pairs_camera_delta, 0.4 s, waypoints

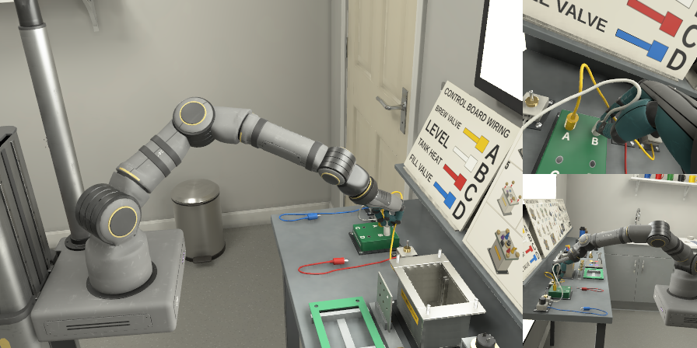R 285 110 1212, 14 69 71, 97 6 -24, 0, tips 13 31 104, 14 45 105, 5 36 56. Base. Camera 718, -6 -89 -45

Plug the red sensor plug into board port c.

position x=-23 y=-20 z=-30 rotation rx=+0.8 ry=+3.2 rz=-0.7 grip=+17 thumb thumb_x=+0 thumb_y=-12 thumb_z=+1 index index_x=-1 index_y=+14 index_z=+1 middle middle_x=+0 middle_y=+0 middle_z=+6 | base forward=+0 left=+0 turn_left=+0.0
